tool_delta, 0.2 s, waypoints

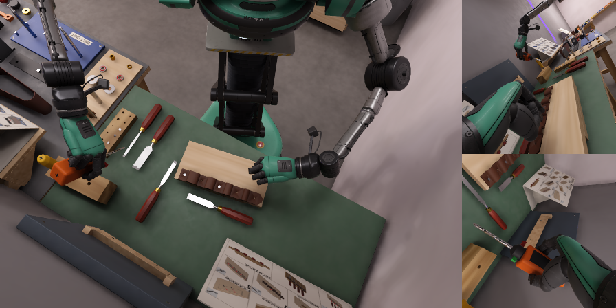R -341 648 189, -51 71 -48, 77 12 -63, 37, tips 16 20 124, 24 72 126, 7 72 125, -10 43 56, -22 42 51. L 101 803 226, -50 86 0, 86 50 1, 0, tips 21 -44 81, 18 -48 125, 6 -44 74, -10 -40 66, -22 -39 60. Base. Camera 1732, 3 94 33, 100 -4 0

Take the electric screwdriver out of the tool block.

R484463523516452516486t500520496i499489498m499490497r500500500l500500500 L500500499t500499500i499500500r500500500l500500500 B500500500
